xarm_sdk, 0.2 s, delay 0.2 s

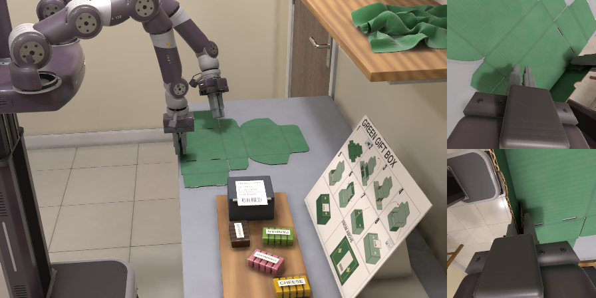R 444 -78 890, 1 0 -100, 100 0 1, 13. L 580 85 931, 12 -53 -84, -81 -55 23, 10. Base. Camera 461 -1665 1768, 7 87 -49, 100 -9 -2
right.set_servo_cartesian([444.0, -77.8, 890.1, 179.5, 0.1, 90.1])
right.set_gripper_position(119)
left.set_servo_cartesian([580.1, 85.0, 930.7, 165.0, -29.3, -48.2])
left.set_gripper_position(93)
base.move(0.0, 0.0, 0.0)

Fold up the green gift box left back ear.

right.set_servo_cartesian([401.3, -76.7, 889.2, 180.1, 0.0, 90.1])
right.set_gripper_position(57)
left.set_servo_cartesian([575.5, 184.7, 925.8, 145.7, -18.0, -1.1])
left.set_gripper_position(0)
base.move(0.0, -0.2, 0.0)
